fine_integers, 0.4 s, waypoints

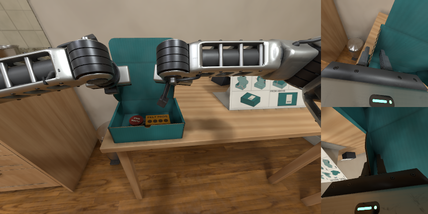R 513 -110 953, 80 -24 -55, 30 96 1, 14. L 514 104 955, 83 9 -55, 11 -99 1, 29. Base. Head -7 36. Camera 127 -11 1120, 80 -10 -59, -12 -99 0
51265,-11049,95342,3315,21343,-1578,1378,51414,10397,95528,-27204,-1625,-14682,2949,0,0,0,-1220,6316

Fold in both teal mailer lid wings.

49365,-12394,96136,-1031,21574,512,3178,49282,13373,97147,-28836,6190,-15299,4151,-37,7,-2,-1186,6313
